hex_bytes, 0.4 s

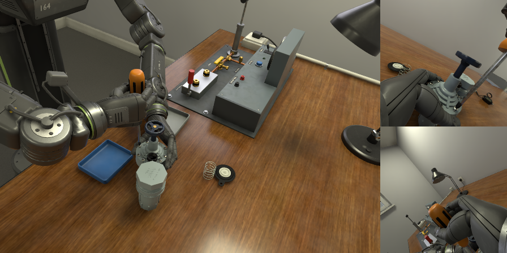R -64 320 461, 10 13 99, 99 -5 -10, 10, tips 14 28 103, 20 51 104, 5 50 103, -8 35 51, -17 33 47. L -32 496 429, -39 31 -87, -91 0 42, 72, tips 12 1 105, 18 -87 105, 3 -78 107, -11 -77 103, -23 -77 90. Camera 566, 8 67 74, 99 -12 0

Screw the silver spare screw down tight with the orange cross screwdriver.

7FA82D7F743F7EC877FFF8008008007FB7F38007FE7FC80D8008127E27FE8067DD8008008008008008004D0800800800800800800800800800800800800800800800
